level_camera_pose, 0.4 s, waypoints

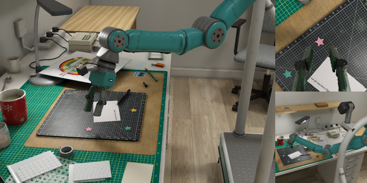R -144 531 936, -29 90 -31, -76 -2 65, 33. Camera 1344, 0 45 90, 100 0 0
R464633484471590469424498565033

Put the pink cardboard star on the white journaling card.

R465634482470590467426500567033
